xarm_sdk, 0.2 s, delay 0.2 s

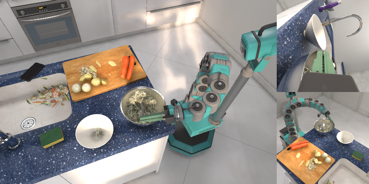R 554 210 977, 94 -28 -18, 5 -42 91, 1. Camera 711 583 1695, -21 -57 -79, -94 35 0
arm.set_servo_cartesian([553.8, 210.2, 977.5, 101.0, -22.4, 69.4])
arm.set_gripper_position(16)

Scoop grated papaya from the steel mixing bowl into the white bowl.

arm.set_servo_cartesian([555.2, 213.8, 979.4, 99.6, -19.9, 69.4])
arm.set_gripper_position(0)
